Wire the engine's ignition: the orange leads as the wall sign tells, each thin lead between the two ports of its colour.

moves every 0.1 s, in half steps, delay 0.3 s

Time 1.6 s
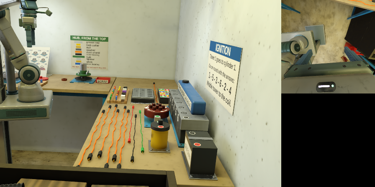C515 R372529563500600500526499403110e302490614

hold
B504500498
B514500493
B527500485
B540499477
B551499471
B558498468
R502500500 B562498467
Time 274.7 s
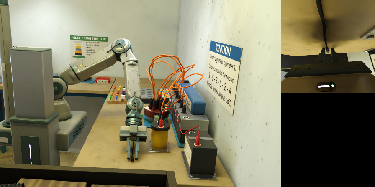C515 R499625477503564423600500503019e478532588

hold
hold
hold
hold
hold
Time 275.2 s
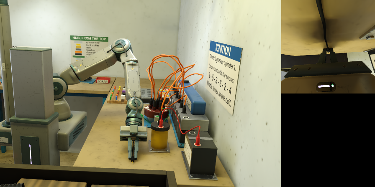C515 R499625477503564423600500503011e478532588

R497484496506504499500
R497464492512510500500
R496442484518514499500
R495430479524518500500e439398404
R498428472528522498500e434408395
R501432469530522496500
R506438473530522496500
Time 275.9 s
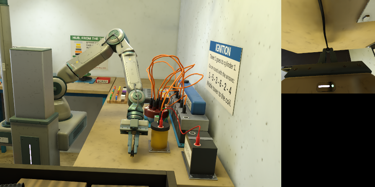C515 R498614474495573432600500494011e468514573

R509442476529522494500
R513450480529522494500
R516454483529524492500
R523460489529524490500
R527462492527522488500
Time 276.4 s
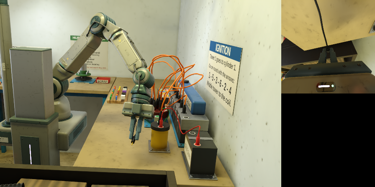C515 R499599467488588453597500475011e457502554

R530468496527522488500
R535470501527524488500
R539474504526524486500
R546476509526522484500
R549480515526522482500
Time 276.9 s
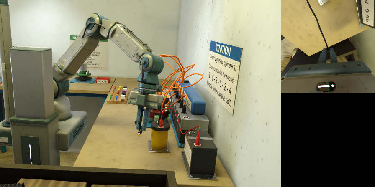C515 R507588465490598483588500453011e455504538

R551484519524524482500
R554488522523524480500
R558488524523522480500
R558490526523522478500
R561494527521524479500
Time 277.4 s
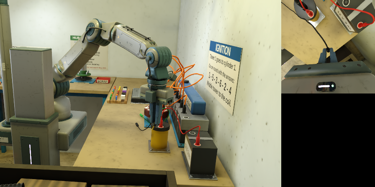C515 R520583469505600506576500435011e457510529

R561498531519524477500
R563500531518522475500
R563504531518522475500
R561508529517522475500
R559516530515522476500
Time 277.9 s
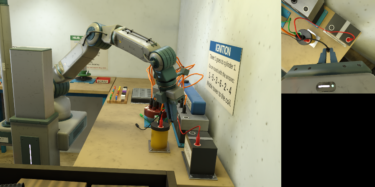C515 R537581477528594521560500420011e458512526

R553518528513522476500
R542522522511518478500
R533524517508514483500
R522522511506512487500
R513518508505508491500
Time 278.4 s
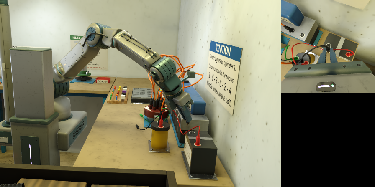C515 R551585484552582525544500410011e458512526

R505510503501504496500
hold
hold
hold
R500500500
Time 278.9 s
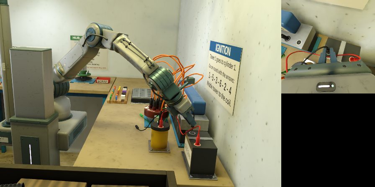C515 R555589486559577524538500407011e458512526

hold
hold
hold
hold
hold
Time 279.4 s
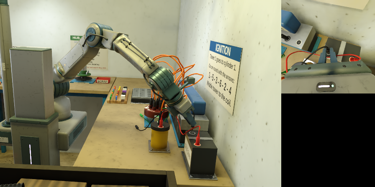C515 R555589486559577524538500408011e458512526

R503500510
R507502519500500498500
R507508517
R503512506
R500512500
R500510498
R497506494
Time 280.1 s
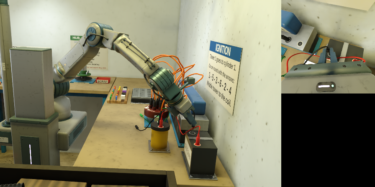C515 R556591489559577524538500408011e458512527

R496502486
R492498477
R489498469
R487500466
R489500469
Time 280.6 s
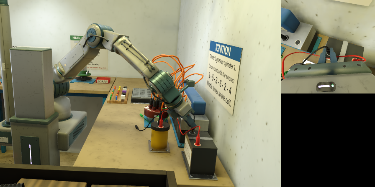C515 R555592487559577524538500408011e458513526

R493492481
R497488494
R504486512
R508490525
R510494529
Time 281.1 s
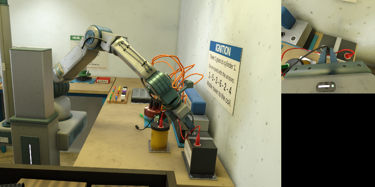C515 R553591480559577524538500408011e458514522

R508498527
R507500517
hold
R500500500
hold
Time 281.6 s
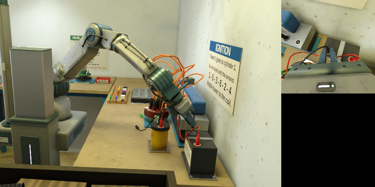C515 R555590486559577524538500408011e458512526

hold
hold
hold
hold
hold
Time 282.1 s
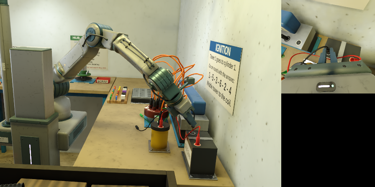C515 R555590486559577524538500408011e458512526

R498506498
R498512498
R498514500
R500512500
R500510500
R500510500
R500512502
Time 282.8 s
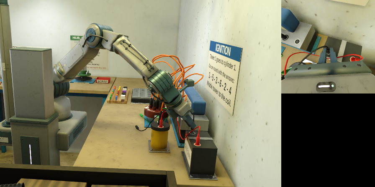C515 R555592486559577524538500408011e458513525

R500512500
hold
hold
R500514500
R500522500
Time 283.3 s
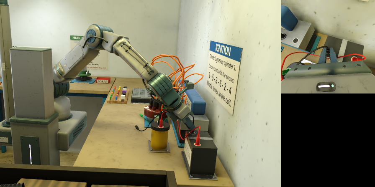C515 R555594486560576524538500408011e458513524

R500528500500500502500
R500528500
R500526500
hold
hold
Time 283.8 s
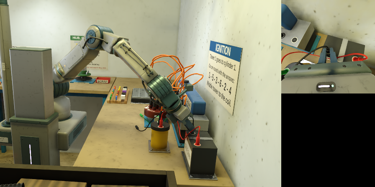C515 R555596486561576525538500408011e459514524

hold
R500512500
R500500500
R500496500
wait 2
R498496500500500500510
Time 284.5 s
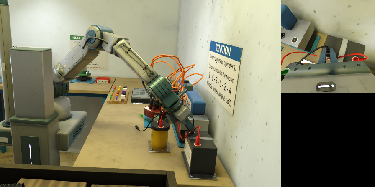C515 R555596486560576525538500408011e459514524

R498496500500500500506
hold
hold
hold
hold
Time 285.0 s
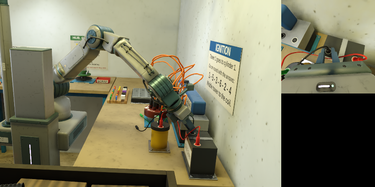C515 R555595486559577524538500408017e459514524

R496496499
R491490497
R485480494
R476472491
R464470489499506504500
R452470489496514511500
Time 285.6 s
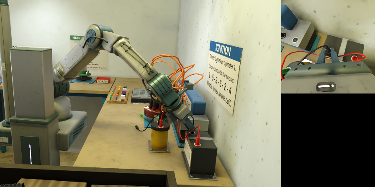C515 R554594486559577524538500408017e457512524

R447466500494522517500
R447462510493528523500
R450460518494530525500
R455462523496530525505
R460466528498530525500
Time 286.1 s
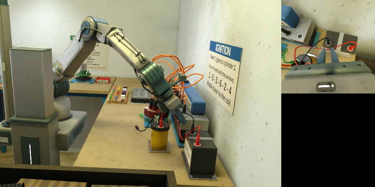C515 R542585484554582515527500404017e450502534

R464470532498530527500
R469474535500528526500e500490555
R471476535502528526500
R471478537502530526500
R471480539504530524500
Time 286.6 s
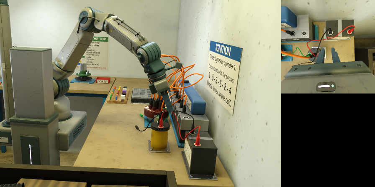C515 R531576491536593500499500400022e447496549

R474482540506530523500
R476486540506530525500
R478490540508528525500
R478494540509528523500
R476498540511530523500
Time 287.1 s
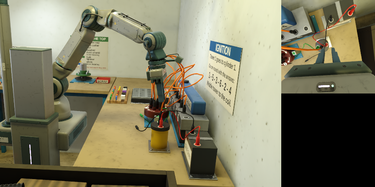C515 R524570501514599496472500404022e448495558

R476500542511530523500
R478504542513528522500
R478508542515528520500
R478512540515530520500
R478514540515530520500
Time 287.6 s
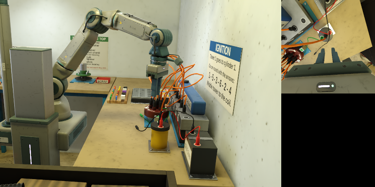C515 R518569512492600504447500415022e452498561

R480520539517528518500
R480524539518528515500
R477528538520530515500
R479532537520530515500
R481536537520530513500
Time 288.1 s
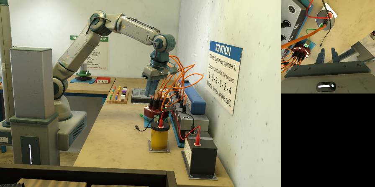C515 R513573522480596520428500430022e454500562

R481540537520528513500
R481546535522528511500
R485552533524530511500
R486560530524530509500
R486566526523528507500
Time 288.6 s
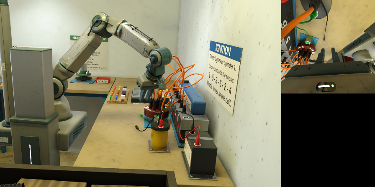C515 R506583533477586546411500455022e458502560

R487572524521528505500
R491576520521526505500
R494572513519522503500
R497564507514518502500
R499550504508512501500
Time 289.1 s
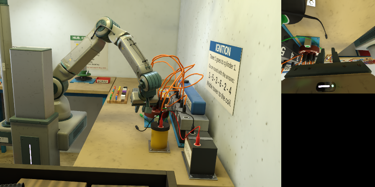C515 R503599540485574566402500478022e463507556

R500534502506508501500
R500518500
hold
hold
hold
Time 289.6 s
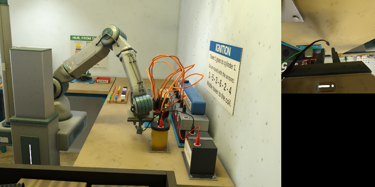C515 R502615542494564576400500493022e470516550

hold
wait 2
R500506514500502500500
R499516531
R497524547500504500500
R496528553
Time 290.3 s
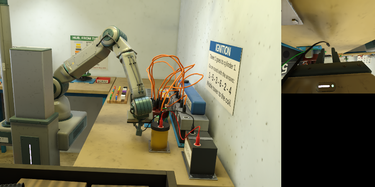C515 R502615543495564576400500493022e470516551

R497524549500502498500
R498520539500502498500
R498518527500502500500
R498520516
R500516510
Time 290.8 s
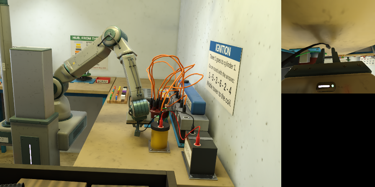C515 R501622555497564577400500496022e471516556

R501510506
R501504504
hold
R500504502500500500478
hold
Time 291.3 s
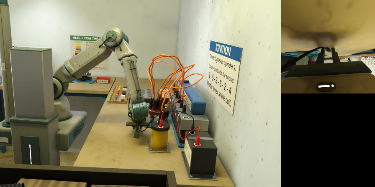C515 R501625558497564577400500496022e472517557

hold
hold
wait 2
R502484502494496499500
R502464502488492498500
R502448498479486497500e464456540
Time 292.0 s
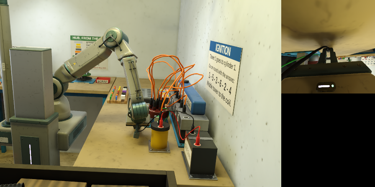C515 R501625558497564577400500496011e472517557

R503444493473484498500e458454547
R507446491469480497500
R507448491469480495500
R506454489469480495500
R508458489469480493500
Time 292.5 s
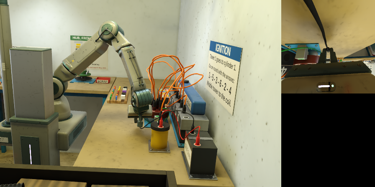C515 R502615557492574566401500488011e465509565

R508462489468478491500
R508464489468478491500
R508466489470478488500
R508466489470480488500
R508466487470480486500
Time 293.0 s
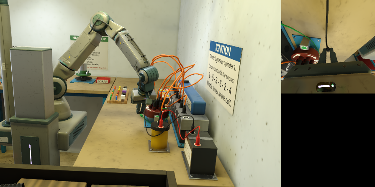C515 R504602554487592537406500467011e451498576

R510468486471480484500
R510468488471478484500
R510468488471478484500
R512468486473480482500
R516470483475480480500
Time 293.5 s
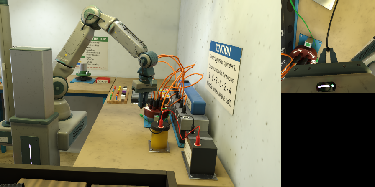C515 R507593551495600509414500449011e439492580

R519472481475480480500
R525474478475480480500
R535476475476478477500
R542480469476478477500
R557486461478480475500
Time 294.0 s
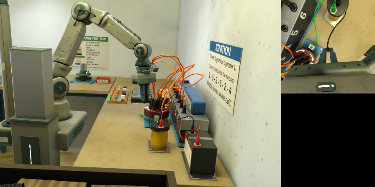C515 R511585547514598485425500434011e428487581

R570492455478480475500
R585500447480482477500
R593508444485482478500
R595514443487486480500
R587516446491490483500
